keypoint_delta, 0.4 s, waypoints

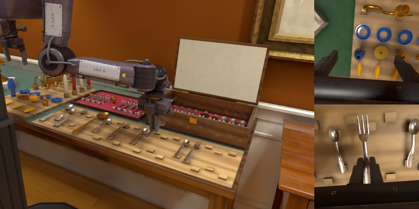R 11 416 852, 5 99 10, 89 0 -45, 11. L -707 290 1299, 2 99 15, 91 5 -42, 110. Base. Camera 495, 2 36 93, 100 -5 0

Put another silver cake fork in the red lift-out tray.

R498499500506501499498500503 L499501501 B499576500
